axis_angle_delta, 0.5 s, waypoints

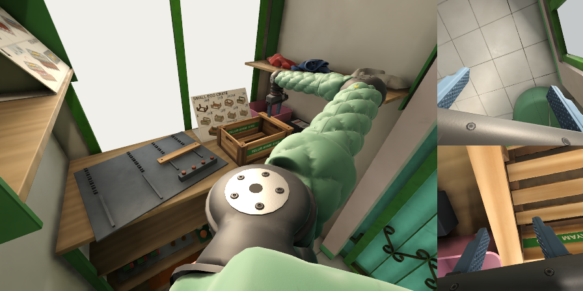R 83 -1169 194, -4 -4 -100, 64 76 -5, 62. L 456 466 51, 6 16 -98, 25 -96 -15, 110. Base. Head -72 34. Camera 80 -87 660, 26 -78 -56, -95 -31 0

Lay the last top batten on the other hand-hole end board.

right position: 15.3 10.7 2.0; rotation: 0.08 -0.05 0.99 30.5
left position: 0.0 0.0 0.0
base: 0.0 0.0 0.0
